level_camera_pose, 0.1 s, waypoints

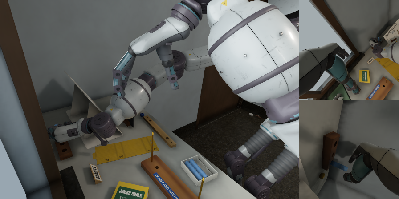R -406 512 686, -67 22 72, -73 1 -68, 27, tips 21 25 153, 22 91 155, 9 54 92. L 0 190 437, 0 100 0, 97 0 23, 119, tips 22 14 152, 30 -130 154, 6 -130 154. Base. Camera 1400, 1 46 89, 100 -2 0
R398628422433522572427501432027t500500500i500500500m500500500 L500548359500600500597500523119t500500500i500500500m500500500 B500500500

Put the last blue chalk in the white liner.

R399629422433522571427500431028 L500547359500600500597500523119
